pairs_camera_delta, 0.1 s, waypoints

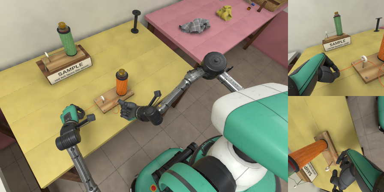R -125 32 758, -91 -37 20, 6 37 93, 10, tips 18 29 106, 18 65 107, 6 43 74, -9 40 66, -21 40 59. L -295 78 750, 10 8 99, 61 78 -12, 0, tips 15 -42 124, 17 -51 125, 6 -45 63, -10 -42 56, -22 -42 51. Base. Camera 777, 13 -51 -85

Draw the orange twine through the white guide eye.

R: position x=+32 y=+0 z=-19 rotation rx=+21.9 ry=+0.9 rz=-14.8 grip=-1 thumb thumb_x=+0 thumb_y=+0 thumb_z=+0 index index_x=+0 index_y=+0 index_z=+0 middle middle_x=+0 middle_y=+0 middle_z=-1 little little_x=+0 little_y=+0 little_z=+0 | L: position x=-54 y=+63 z=-11 rotation rx=-0.3 ry=-4.6 rz=+1.5 thumb thumb_x=+1 thumb_y=-12 thumb_z=-4 index index_x=+2 index_y=+12 index_z=-5 middle middle_x=+0 middle_y=+1 middle_z=+1 ring ring_x=+0 ring_y=-1 ring_z=+0 little little_x=+0 little_y=+0 little_z=+0 | base forward=+0 left=+0 turn_left=+0.0
